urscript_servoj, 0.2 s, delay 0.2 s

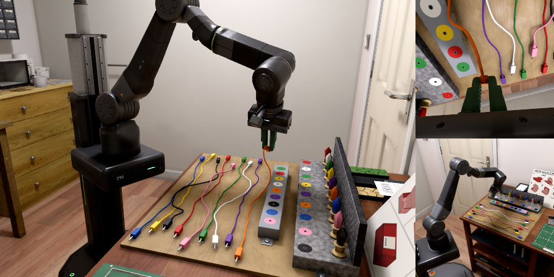R joints -17 46 62 22 79 82, 603 185 112, -20 32 -93, -94 -34 9, 11. Torso joints 391. Camera 1119 -547 407, -69 66 -30, 69 73 0
servoj([-0.2922, 0.8089, 1.0844, 0.3803, 1.3705, 1.4331])
rq_move(231)
set_torso([0.391])

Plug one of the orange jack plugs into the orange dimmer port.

servoj([-0.3414, 0.7966, 1.0876, 0.0745, 1.3340, 1.6420])
rq_move(255)
